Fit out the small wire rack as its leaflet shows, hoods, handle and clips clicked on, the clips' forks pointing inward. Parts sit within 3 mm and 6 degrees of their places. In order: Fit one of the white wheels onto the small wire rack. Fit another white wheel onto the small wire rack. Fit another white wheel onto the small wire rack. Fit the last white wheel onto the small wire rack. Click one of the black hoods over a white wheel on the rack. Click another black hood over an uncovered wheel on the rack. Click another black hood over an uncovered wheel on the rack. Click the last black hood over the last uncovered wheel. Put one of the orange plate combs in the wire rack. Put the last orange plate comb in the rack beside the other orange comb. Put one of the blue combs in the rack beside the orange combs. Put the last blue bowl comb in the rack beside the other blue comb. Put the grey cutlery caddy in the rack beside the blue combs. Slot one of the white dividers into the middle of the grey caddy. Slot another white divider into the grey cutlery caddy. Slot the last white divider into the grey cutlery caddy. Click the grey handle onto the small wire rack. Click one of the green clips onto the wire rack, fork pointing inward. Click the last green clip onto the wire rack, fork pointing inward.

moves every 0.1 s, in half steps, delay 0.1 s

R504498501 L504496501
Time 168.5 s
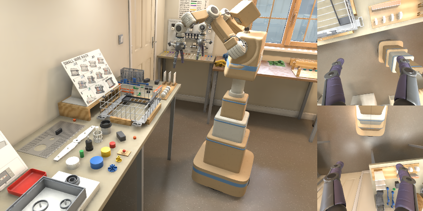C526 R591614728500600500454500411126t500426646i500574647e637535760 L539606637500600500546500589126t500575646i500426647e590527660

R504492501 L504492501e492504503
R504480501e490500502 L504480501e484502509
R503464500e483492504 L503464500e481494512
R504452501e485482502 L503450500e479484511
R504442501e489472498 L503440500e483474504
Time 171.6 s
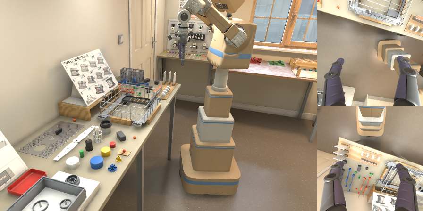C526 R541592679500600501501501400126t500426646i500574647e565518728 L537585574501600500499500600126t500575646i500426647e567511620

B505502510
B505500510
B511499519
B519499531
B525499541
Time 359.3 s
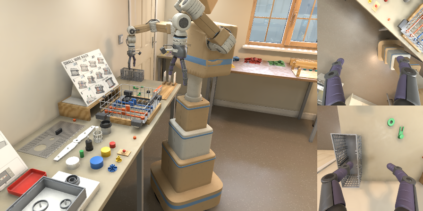C526 R446646750500600499470499405083t500450646i500550647e495558751 L525584496501600500462500592126t500575646i500426647e536511548

R493528571504500501500
R495528541
R498522517 L504498498
R500510503
R504504498
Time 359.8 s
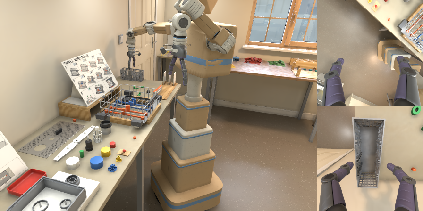C526 R443653766500600500470500405083t500450646i500550647e490562746 L525584496501600500462500592126t500575646i500426647e536511548

hold
R503498497
hold
R503496497
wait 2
R504496498
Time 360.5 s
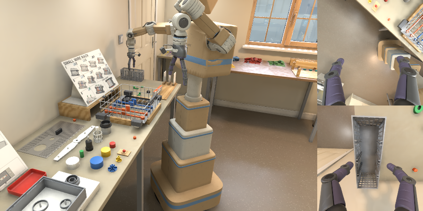C526 R443654766500600500470500405083t500450646i500550647e489563746 L525584496501600500462500592126t500575646i500426647e536511548

R506496500
R509498502
R509504505
R507510504
R507516501
R504520498
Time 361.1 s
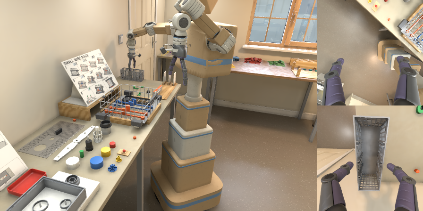C526 R444656767500600500470500405083t500450646i500550647e489563746 L525584496501600500462500592126t500575646i500426647e536511548

R504516498
R504508498
R504502498
hold
hold
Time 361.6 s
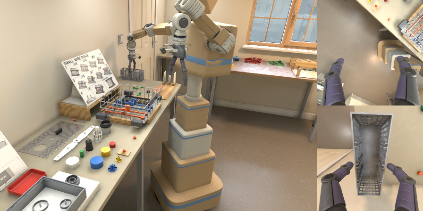C526 R444659767500600500470500405083t500450646i500550647e489566745 L525584496501600500462500592126t500575646i500426647e536511548

Rt500504500i500499500
Rt500506500i500496500
hold
Ri500496500
Rt500501500i500496500
Ri500496500
Rt500496500i500496500
Ri500495500
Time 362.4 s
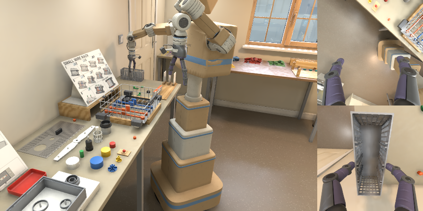C526 R444659767500600500470500405073t500455646i500545647e489566745 L525584496501600500462500592126t500575646i500426647e536511548

Rt500508499i500489499
Rt500521497i500474495
Rt500532494i500461489
Rt500530494i500460488
Rt500532493i500458487
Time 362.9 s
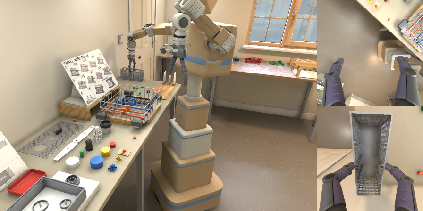C526 R444660767500600500470500405067t500457646i500541647e489566745 L525584496501600500462500592126t500575646i500426647e536511548

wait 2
R505486497
R505470497
R507448480
R510430458
R516432431
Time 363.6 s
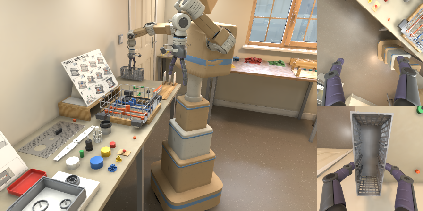C526 R444654766500600500470500405067t500457646i500541647e491563748 L525584496501600500462500592126t500575646i500426647e536511548

R520446405
R524458390
R525466385
R524472387
R525472385
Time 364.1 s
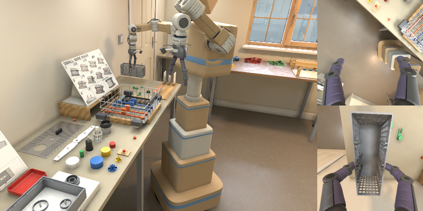C526 R449641743499600501470501405067t500457646i500541647e498558753 L525584496501600500462500592126t500575646i500426647e536511548

R523472384
R525472385497498497500
R525470385
R525470385
R526470384
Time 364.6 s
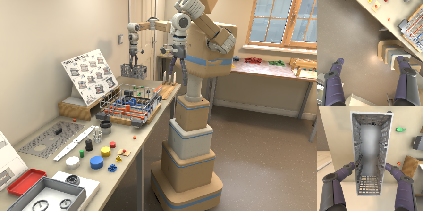C526 R454635714499600501471500404067t500457646i500541647e491554748 L525584496501600500462500592126t500575646i500426647e536511548

R525470385
R524472387
R525470383
R526472387
R524470387
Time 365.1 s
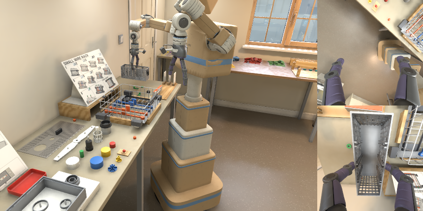C526 R459628684499600501470500404067t500457646i500541647e477548732 L525584496501600500462500592126t500575646i500426647e536511549

R525472388
R524470387
R524472390
R522470388
R524474390
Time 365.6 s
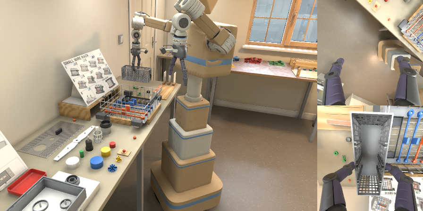C526 R464621655500600500470500404067t500457646i500541647e467542706 L525584496501600500462500592126t500575646i500426647e536511549

R525480388
R522506404
R516538428
R509572460
R505598486
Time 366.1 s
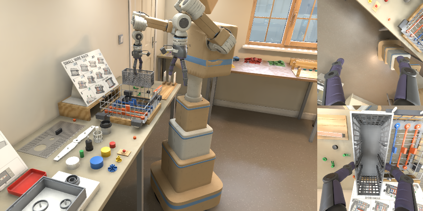C526 R469621629500600501471501404067t500457646i500541647e467541680 L525584496501600500462500592126t500575646i500426647e536511549

R501600501
R500586506
R500560506
R503534505
R502514504
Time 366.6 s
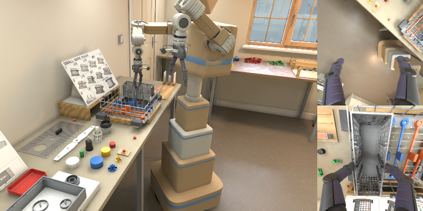C526 R469644627500600500471500404067t500457646i500541647e466556676 L525584496501600500462500592126t500575646i500426647e536511549

R502504504
hold
hold
hold
hold
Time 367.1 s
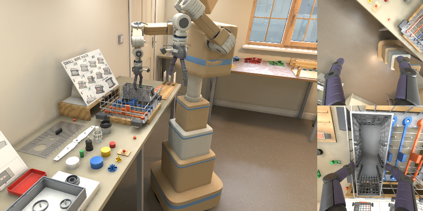C526 R469646627500600500471500404067t500457646i500541647e466557676 L525584496501600500462500592126t500575646i500426647e536511549

hold
R501498501
R499498499500502500500
R498498496
R500500497
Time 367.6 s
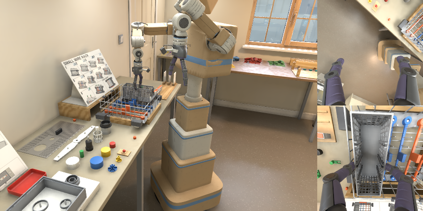C526 R469646627500600500470500405067t500457646i500541647e466557676 L525584496501600500462500592126t500575646i500426647e536511549

R501502501
R501504501
R501506501
R503506503
R501496501
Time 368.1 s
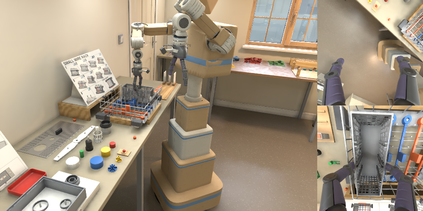C526 R469648626500600500470500405067t500457646i500541647e466558675 L525584496501600500462500592126t500575646i500426647e536511549

R501496501
hold
hold
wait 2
R503496503
R503494503
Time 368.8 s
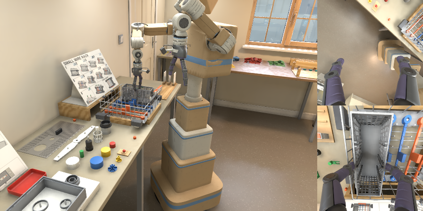C526 R469648626500600500470500405067t500457646i500541647e466558675 L525584496501600500462500592126t500575646i500426647e536511549

hold
R503494503
R503496503
R500498503
R500504503
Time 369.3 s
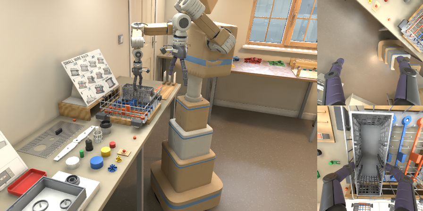C526 R469647626500600500470500405067t500457646i500541647e466558675 L525584496501600500462500592126t500575646i500426647e536511549

R503506503
R503508503
R503508503
R501508501
R501508501
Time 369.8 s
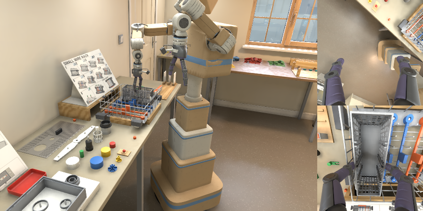C526 R469650626500600500470500405067t500457646i500541647e466560675 L525584496501600500462500592126t500575646i500426647e536511549

R503506503
R503500503
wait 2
Rt500522496i500469493
Rt500507499i500491499
R501500501t500499500i500501500
Rt500497500i500503500
Rt500495500i500505500
Rt500495500i500506500
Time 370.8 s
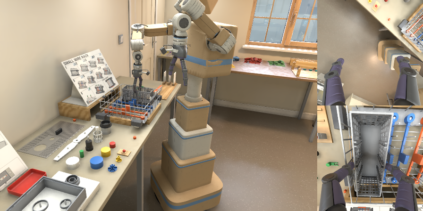C526 R469651626500600500470500405073t500454646i500544646e467561675 L525584496501600500462500592126t500575646i500426647e536511549

hold
Rt500498500i500502500
hold
R500496500
R500496497
R500488497
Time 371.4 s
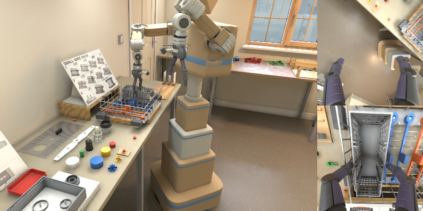C526 R469651626500600500470500405080t500451646i500548647e467561674 L525584496501600500462500592126t500575646i500426647e536511549

R501478499
R501464501t500501500
R503458503
R501462501
R503474503
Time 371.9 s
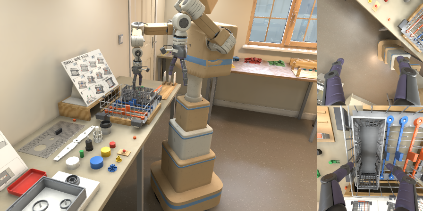C526 R468644625500600500470500405080t500451646i500548647e466557674 L525584496501600500462500592126t500575646i500426647e536511549

R501486501
hold
hold
hold
B500503496
B499511485
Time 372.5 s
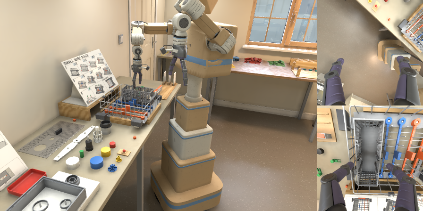C526 R468642625500600500470500405080t500451646i500548647e466555675 L525584496501600500462500592126t500575646i500426647e536511549

B498522471
B498532456
B498542444
B498549434
B498554428
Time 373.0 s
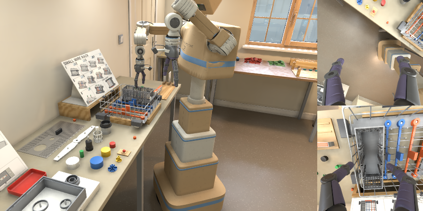C526 R474642626500600500459500409080t500451646i500548647e478555675 L515584491501600500473500596126t500575646i500426647e532511541

B498557424
B498556424
B498554427
B498548436
B498542443
